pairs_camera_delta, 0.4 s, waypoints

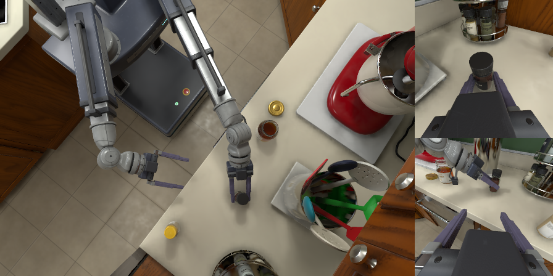R -84 118 900, 88 24 41, -19 97 -15, 80. L 113 204 915, 8 90 42, -100 9 -2, 41. Camera 1887, 0 -16 -99

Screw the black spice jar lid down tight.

R: position x=+0 y=+0 z=+0 | L: position x=+0 y=+0 z=+0 rotation rx=-0.1 ry=+0.0 rz=+0.0 grip=+23
